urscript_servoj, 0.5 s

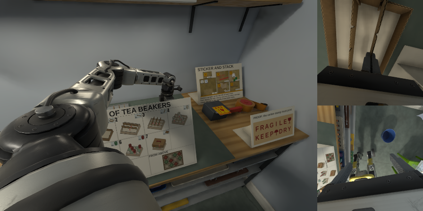R joints 140 45 -109 107 -52 98 -121, 358 -186 398, 0 0 -100, 0 -100 0, 110. L joints 84 64 -103 69 -86 72 -17, 474 478 72, 0 0 -100, -38 -92 0, 2. Torso joints 437. Base. Head 52 36. Camera 94 69 523, 49 63 -59, 79 -61 0
servoj([2.4468, 0.7893, -1.8984, 1.8727, -0.9093, 1.7068, -2.1151]) # right
rq_move(0) # right
servoj([1.4672, 1.1115, -1.7985, 1.2029, -1.5008, 1.2519, -0.3037]) # left
rq_move(250) # left
set_torso([0.437])
set_base([0.000, 0.000, 0.0000])
set_head([0.9090, 0.6356])

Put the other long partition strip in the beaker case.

servoj([1.4041, 1.0826, -1.8021, 1.1592, -1.4929, 1.1893, -0.3182]) # left
rq_move(254) # left
set_base([0.000, 0.000, -0.0001])
